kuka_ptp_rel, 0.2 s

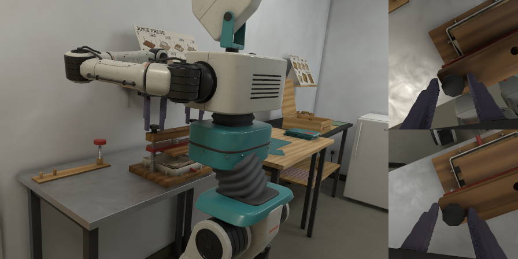R joints 107 46 -96 124 -76 89 104, 353 -162 209, 0 0 -100, 45 89 0, 49. L joints 93 28 -81 119 -82 98 -104, 342 74 209, 0 0 -100, -27 -96 0, 49. Torso joints 359. Base. Camera -505 806 450, 65 -73 -21, -74 -67 7

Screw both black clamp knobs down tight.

R: PTP_REL {A1 -1.84, A2 0.04, A3 1.72, A4 0.07, A5 -0.82, A6 1.05, A7 -23.54}
L: PTP_REL {A1 1.15, A2 0.20, A3 -1.51, A4 0.08, A5 0.45, A6 -1.26, A7 24.17}
SET_torso({t1 1.5})
